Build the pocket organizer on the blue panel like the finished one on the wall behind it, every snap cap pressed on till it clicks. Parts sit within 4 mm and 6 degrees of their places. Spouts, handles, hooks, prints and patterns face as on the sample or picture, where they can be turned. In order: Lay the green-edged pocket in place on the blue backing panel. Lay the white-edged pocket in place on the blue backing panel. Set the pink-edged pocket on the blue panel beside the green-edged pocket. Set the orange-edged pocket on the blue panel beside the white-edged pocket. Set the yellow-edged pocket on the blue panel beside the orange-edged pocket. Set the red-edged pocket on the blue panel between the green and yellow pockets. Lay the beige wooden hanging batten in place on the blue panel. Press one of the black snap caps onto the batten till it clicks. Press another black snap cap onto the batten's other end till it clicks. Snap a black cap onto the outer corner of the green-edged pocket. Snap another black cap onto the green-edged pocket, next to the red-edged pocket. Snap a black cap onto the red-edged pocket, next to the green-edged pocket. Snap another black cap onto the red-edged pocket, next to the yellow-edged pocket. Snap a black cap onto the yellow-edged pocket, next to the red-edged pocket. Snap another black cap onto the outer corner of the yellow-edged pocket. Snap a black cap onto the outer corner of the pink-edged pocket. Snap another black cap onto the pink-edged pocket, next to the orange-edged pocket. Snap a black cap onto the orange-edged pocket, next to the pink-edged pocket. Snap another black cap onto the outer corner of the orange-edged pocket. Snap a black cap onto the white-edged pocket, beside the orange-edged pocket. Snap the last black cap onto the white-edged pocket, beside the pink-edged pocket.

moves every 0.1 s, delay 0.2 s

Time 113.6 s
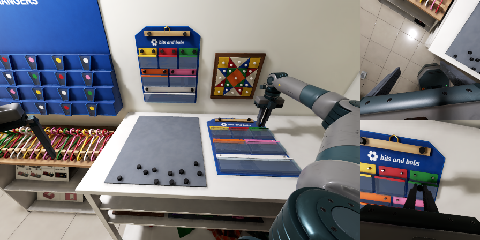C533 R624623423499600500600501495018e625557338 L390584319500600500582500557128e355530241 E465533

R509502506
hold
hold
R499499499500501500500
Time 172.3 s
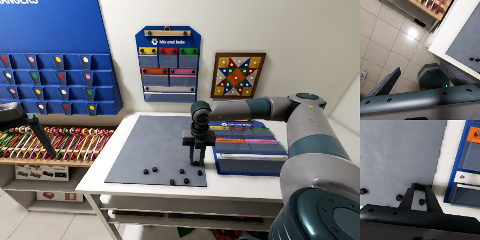C533 R520633361500600500600500496032e605559355 L390584319500600500582500557128e356528241 E465533

hold
hold
R500499499500500500500
hold
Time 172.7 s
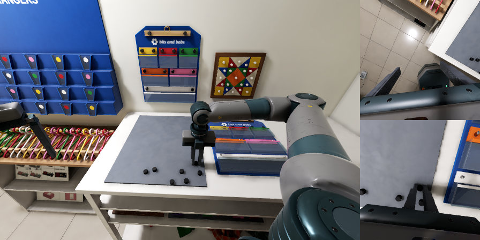C533 R520633361500600500600500496018e605559355 L390584319500600500582500557128e356528241 E465533

hold
hold
hold
R500493499
R500486500
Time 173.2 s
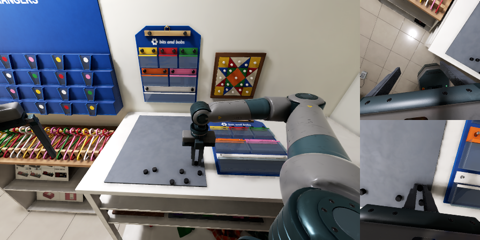C533 R520633361500600500600500496018e605559355 L390584319500600500582500557128e356528241 E465533

R503477506
R508472515
R517474533
R524479549
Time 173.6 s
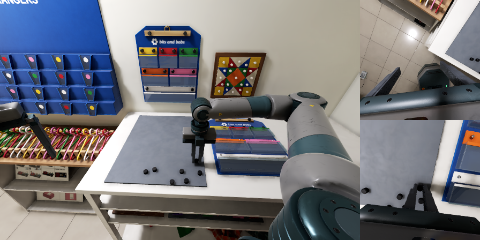C533 R522627363500600500600500496018e606557354 L390584319500600500582500557128e356528242 E465533

R531487562e511496492
R535493570e508496494
R537497573501501500500
R538499574
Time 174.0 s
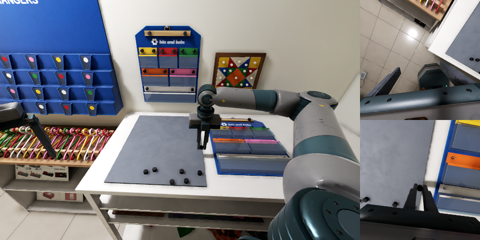C533 R530622382500600499600500496018e610556352 L390584319500600500582500557128e356528241 E465533

R538498574
R537499573
R535499568
R531500562
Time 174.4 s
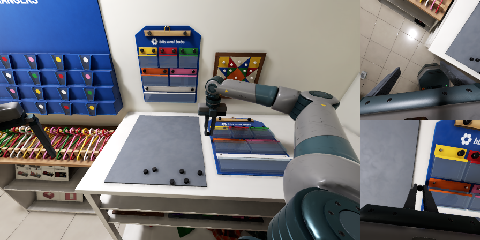C533 R543622406499600499600501495018e609556352 L390584319500600500582500557128e356528241 E465533

R526502552
R520503541
R514504528e483500510
R508504518e487499507
